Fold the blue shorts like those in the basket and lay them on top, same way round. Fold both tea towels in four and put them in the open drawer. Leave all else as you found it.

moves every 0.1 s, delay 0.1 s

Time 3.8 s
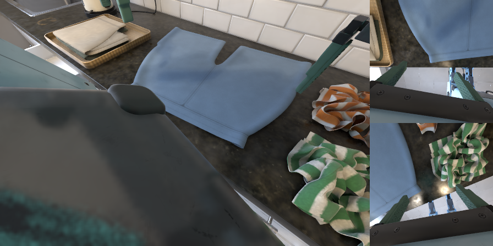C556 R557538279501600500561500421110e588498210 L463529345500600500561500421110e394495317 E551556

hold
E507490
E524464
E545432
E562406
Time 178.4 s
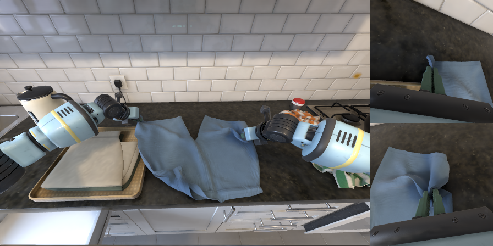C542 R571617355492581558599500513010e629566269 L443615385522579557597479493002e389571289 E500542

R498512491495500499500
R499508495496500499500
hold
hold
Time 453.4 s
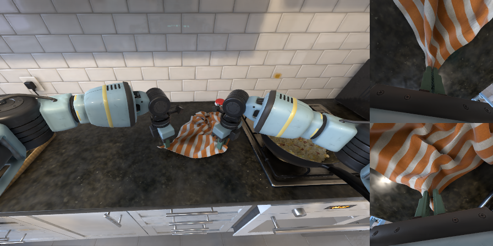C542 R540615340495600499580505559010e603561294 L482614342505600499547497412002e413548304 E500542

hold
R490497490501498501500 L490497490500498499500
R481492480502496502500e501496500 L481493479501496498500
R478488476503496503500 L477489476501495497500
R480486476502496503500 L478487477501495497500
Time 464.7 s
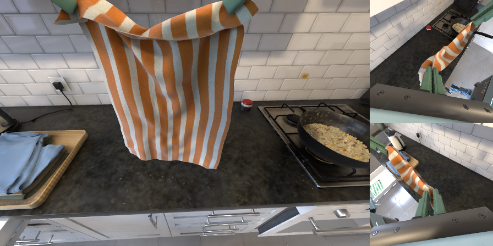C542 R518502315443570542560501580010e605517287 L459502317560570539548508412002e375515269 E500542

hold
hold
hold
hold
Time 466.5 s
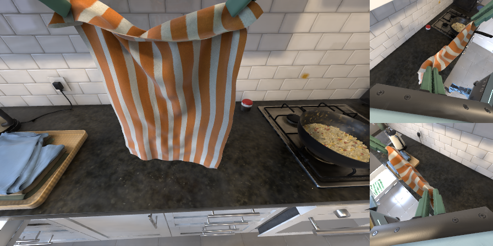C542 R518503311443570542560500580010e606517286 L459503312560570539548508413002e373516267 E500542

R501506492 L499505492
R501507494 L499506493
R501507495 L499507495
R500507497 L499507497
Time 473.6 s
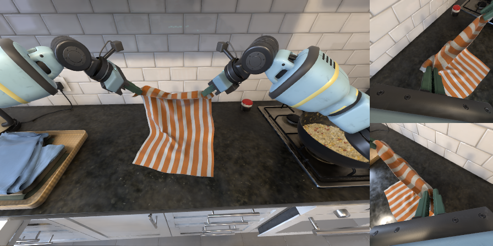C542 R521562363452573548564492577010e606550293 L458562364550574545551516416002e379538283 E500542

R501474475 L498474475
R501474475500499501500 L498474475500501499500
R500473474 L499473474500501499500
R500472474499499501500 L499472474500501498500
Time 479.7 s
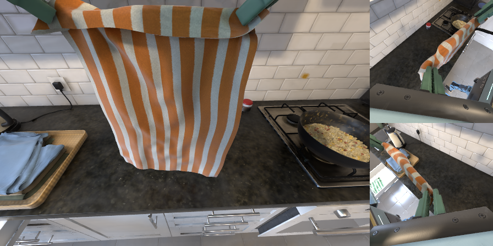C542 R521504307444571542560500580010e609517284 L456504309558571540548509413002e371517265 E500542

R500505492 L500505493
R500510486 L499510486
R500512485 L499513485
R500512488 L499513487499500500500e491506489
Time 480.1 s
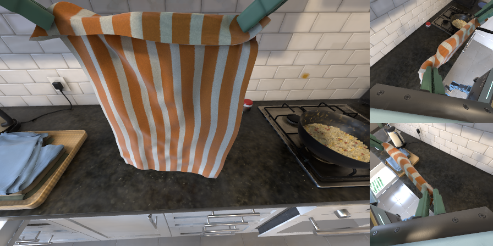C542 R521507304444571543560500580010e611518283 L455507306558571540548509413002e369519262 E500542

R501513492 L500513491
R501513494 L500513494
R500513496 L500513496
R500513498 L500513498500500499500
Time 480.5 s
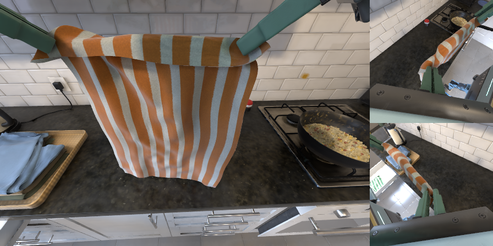C542 R521513300444571543560500580010e613521283 L455513302558571539548509413002e366522259 E500542

R500514501501499499500 L500514501
R501514505502499499500 L499514505501500500500
R501515510502500500500 L500515510502500500500
R500515513 L500515513502500500500
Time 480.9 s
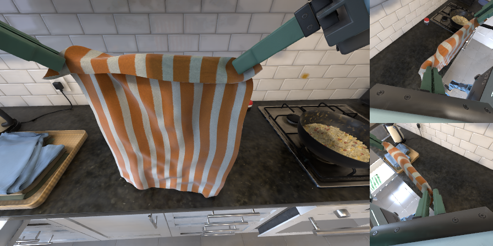C542 R521519301444570543560498580010e615525283 L455519303559570540548509413002e364525259 E500542

R500515516502500500500 L500515516502500500500
R501515518 L500514517502500500500
R501514518502500500500 L500514518
R500512519502500500500 L500513519502500500500
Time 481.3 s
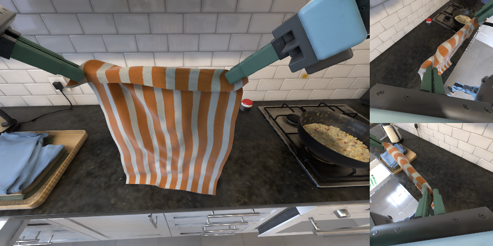C542 R521526309444569545560497580010e616531284 L456526310559569542548512413002e364528260 E500542

R500511519502500500500 L500511520502499500500e501502503
R500510520502501499500 L500510520502499500500
R501509521502501499500 L500508521502499501500
R500509523502500499500 L500509523502500501500
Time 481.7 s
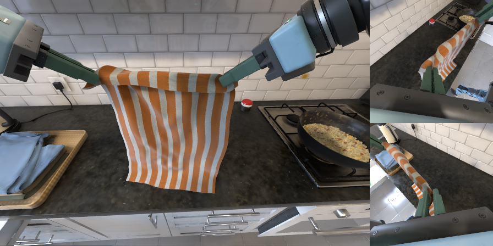C542 R521531317445569547560494579010e616535285 L456531319558568544549514414002e365530262 E500542

R500508525502500500500 L500508525502500501500
R500508526502501500500 L500508526502499501500
R501508526503501499500 L501507526502499500500
R501507526 L501507526503499500500
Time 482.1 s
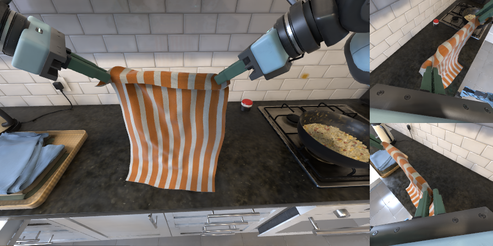C542 R521534328445568550561491579010e615539287 L456534330557568546549517414002e367531267 E500542

R501508527502500499500e497504503 L500508526e506501509
R500508527502501499500 L500508527502500501500e506501510
R500508526502501500500 L500508526503500501500e506503510
R500510525502500500500 L500510525e507504511
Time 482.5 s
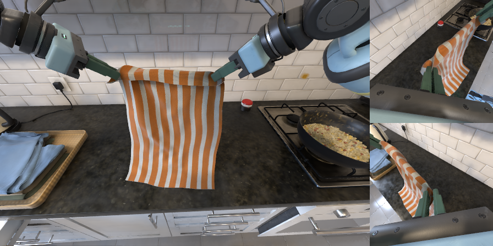C542 R522538340447567552561488578010e612541288 L456538342557567548549520415002e370532272 E500542

R501510524502500499500 L500510524501499501500e507502510
R501513524501501499500 L501512524e508502511
R500513524 L500513524501499501500
R500515524500501499500 L500515524
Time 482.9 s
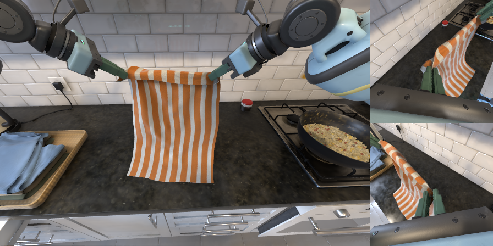C542 R522542351448566553561486578010e610544291 L457542352555567550549522416002e374534277 E500542

R500515524 L500515524500499501500
R500515524500501499500 L500515524500498501500
R501516523500501499500 L500515524
R501516522501501499500 L501516523
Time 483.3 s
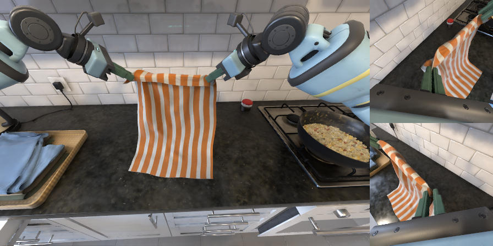C542 R522549361449568553562486577010e606547293 L457549363554568551551522417002e378536282 E500542

R500516522501501499500 L501516522501499501500
R500517522500501499500 L500516522
R500516521 L500516521500499501500e510503510
R501515520500501499500 L500516520e510502509
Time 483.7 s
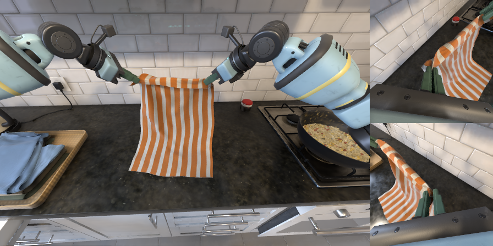C542 R523556371451568554563485576010e602550295 L457556373553568551551523417002e383539287 E500542

R500515519 L500515519500499501500
R500515518500501499500 L500515518
R500518517499501499500 L500517518499499501500
R500515517 L500516517
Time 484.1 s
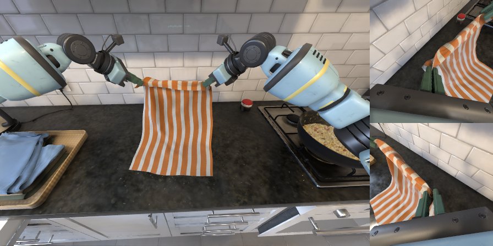C542 R523564379452569554563484576010e598553297 L457564381551569551552523418002e388541291 E500542

R501515517 L500515516500499501500
R500516516499501499500e490501504 L500516516500499501500
R500516515 L500515516499499501500
R500515515499501499500 L500516515
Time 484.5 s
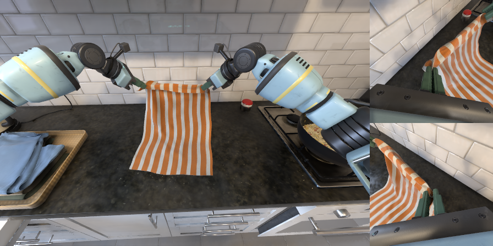C542 R523570387453570554564485575010e594554299 L457570388550570551552523418002e393544295 E500542

R501517514 L501516514499500501500
R500515513 L500515513
R501509508500500499500 L500509508500499501500
hold
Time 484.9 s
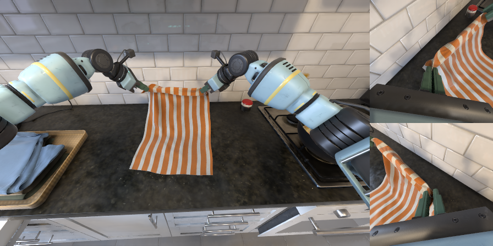C542 R523577392454571553564485575010e589556300 L458577394549571550552522417002e398547297 E500542

hold
hold
hold
hold
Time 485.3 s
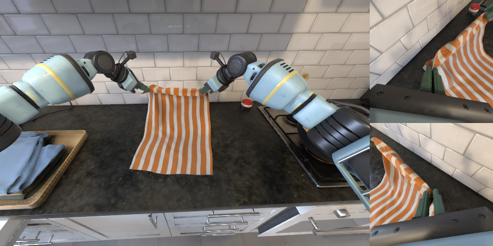C542 R523577392455571553564485575010e589556301 L458577394548571551553523418002e398547298 E500542

hold
R500500501
hold
hold
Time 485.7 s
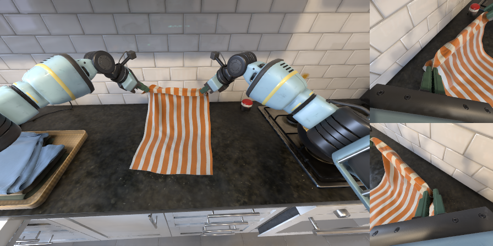C542 R523577393455571553564485575010e589556301 L458577394548572551553522418002e398547297 E500542

hold
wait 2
R500501490497501500500 L500501491498500501500
R500502480495501499500 L500503483495499501500
R500504475494501498500 L499504479494499501500e489494493
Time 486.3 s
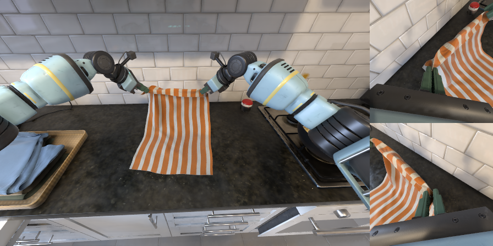C542 R523578389455573551565487575010e591556300 L458578391547574548553520418002e396546296 E500542

R500505475494501499500 L499505478494500502500
R500506476494500499500 L499506478494500502500
R500508476493500499500 L500507478494499502500
R499507475493501498500 L500507478495499501500
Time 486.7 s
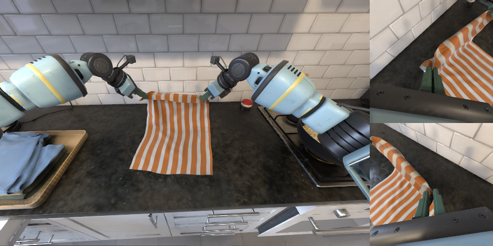C542 R523580378457579545566493575010e596557298 L457580381545579542553514416002e391545294 E500542

R499507475494501498500e510498496 L499507478494499501500
R499509474494501498500 L499510476493499502500
R499510474493500498500 L499511476493499503500
R499512473492500498500 L499512475492500502500e493497495
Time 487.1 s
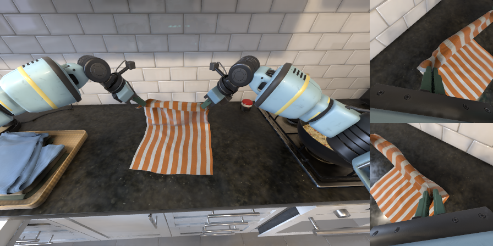C542 R522584367460584538567498574010e600557296 L457584371542584536554509416002e387545291 E500542

R499514472492501498500 L499514475492500502500
R499516472492501498500 L498515474492499502500
R499516473492500498500 L498515474493499502500
R499516474492500498500 L498516476493499502500
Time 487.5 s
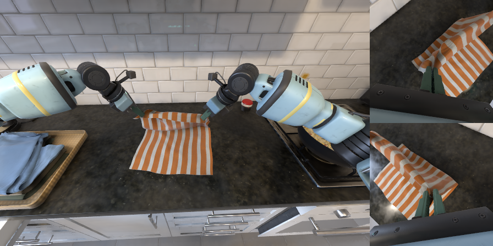C542 R522590355463588528568505574010e602559294 L456590360539588526555501416002e383545288 E500542

R499515475492501498500 L499516477492500503500
R499514476493500498500 L499515477492500503500
R499514477493500497500 L498514478493500502500
R499514477493500497500e502502498 L498514478494499502500
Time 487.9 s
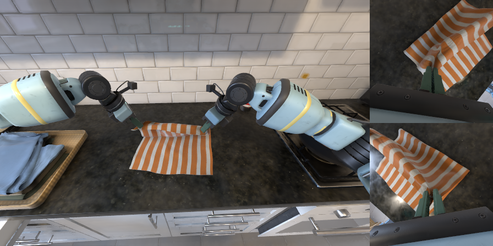C542 R521597344466592519569511572010e603562293 L455597350535592517555494417002e381546286 E500542

R498514477494500498500e502502498 L498514479494499503500
R499513479494500498500 L499514480493500503500
R500514480493500498500 L499514480493500502500
R499513482493500498500 L499512482493500502500e499500499
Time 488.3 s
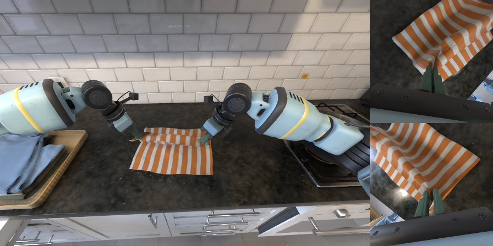C542 R520603335469594510569516571010e604564293 L455603341532595508556488418002e380548285 E500542

R499512483494500497500 L499512484494500502500
R499511485495500497500 L499511486495500503500
R500511487495500498500 L499511487495500503500
R500510488496500498500 L500510488496500502500
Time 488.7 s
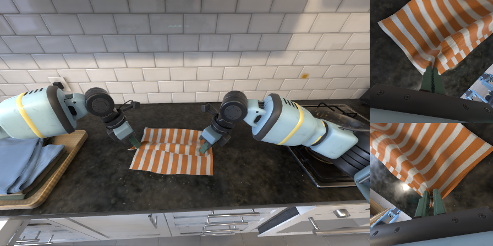C542 R520608328472596502570519569010e603566293 L454608335528596500557484419002e380548285 E500542

R500509489496500497500 L499510489496500502500
R499509490496500497500 L499509491496500503500
R499508493496500498500 L500508492496500502500
R500505496 L500505496
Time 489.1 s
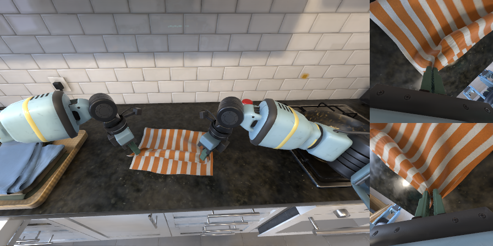C542 R520612324475597496571521567010e602567293 L454612330525597495557481420002e381550286 E500542

hold
hold
hold
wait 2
R502503496498500499500 L501503494498500501500
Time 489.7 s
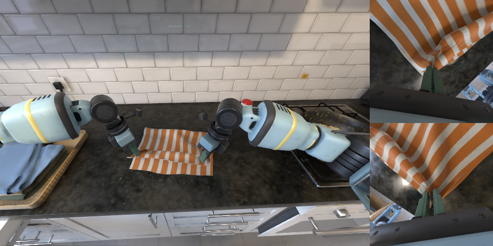C542 R520613324475597496571521567010e602568293 L454613330525597494557481420002e381550286 E500542

R503505492496499499500 L502505489496500502500
R503507491495499498500 L503506488495500502500
R503507492496500498500 L503506490495500502500
R502507493496500498500 L502507492495500502500
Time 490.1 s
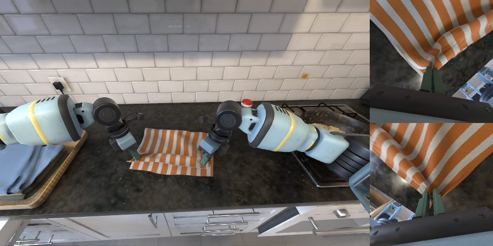C542 R521615321478597490571523566010e602569293 L455615326522597488558477422002e382551287 E500542

R502506495495499499500 L502507494496500502500
R501507498497499499500 L501507496497501502500
R501507499499500498500 L500507498
R501507500499500498500 L500507500499500501500
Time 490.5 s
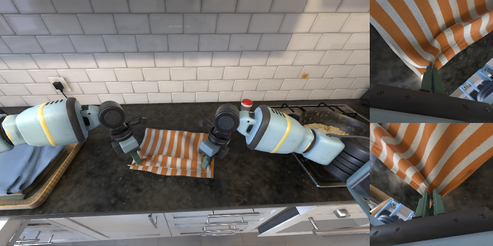C542 R521618319480597485571525566010e601570293 L456618324519597484558475422002e384552288 E500542

R500507500 L500507500499500502500e504499503
R500507500499499499500 L500507500e504498503
R500507500499499498500 L500506500500500501500
L499505499500500501500
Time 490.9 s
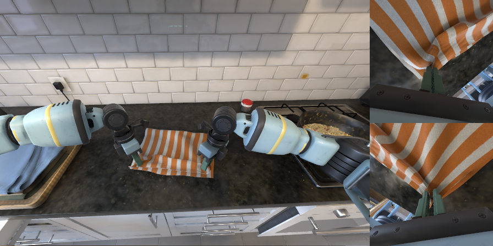C542 R521622319482597483571525566010e599571293 L456621324517597483559476423002e385552289 E500542

hold
L500500500
hold
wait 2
R500500500500500500510 L500500500500500500510
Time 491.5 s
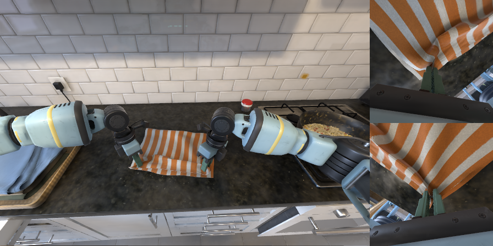C542 R521622319482597483571524566010e599571293 L456622324517597483559476423002e385552289 E500542

R500500500500500500513 L500500500500500500521
L500499500
R500500500500500500511 L500499500499500500517
R500499500
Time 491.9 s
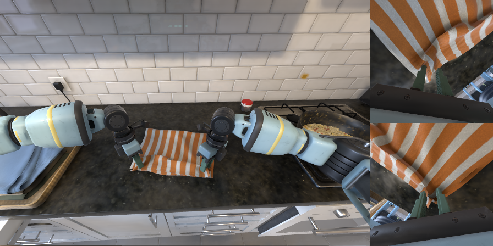C542 R521622319482597483571524566034e599571293 L456622324517597482559476423035e385552289 E500542

R500499500501500500512 L501499500500500500511
R501499500
R501498500500501500505 L500498501500500500505
R500496500 L500495501501500500500
